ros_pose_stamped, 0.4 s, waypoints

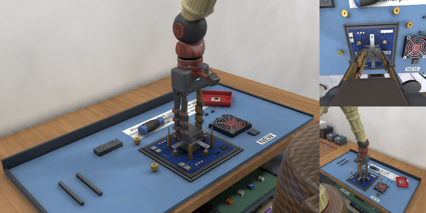R 472 130 84, 0 0 -100, 22 -98 0, 49. Camera -304 622 596, 80 -41 -43, -48 -88 -4
pose: {position: {x: 0.4723, y: 0.1300, z: 0.0837}, orientation: {x: -0.994, y: -0.111, z: -0.002, w: 0.001}}
gripper: {position: 0.0490}

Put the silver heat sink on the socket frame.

pose: {position: {x: 0.4722, y: 0.1317, z: 0.0798}, orientation: {x: -0.994, y: -0.111, z: -0.002, w: 0.001}}
gripper: {position: 0.0399}
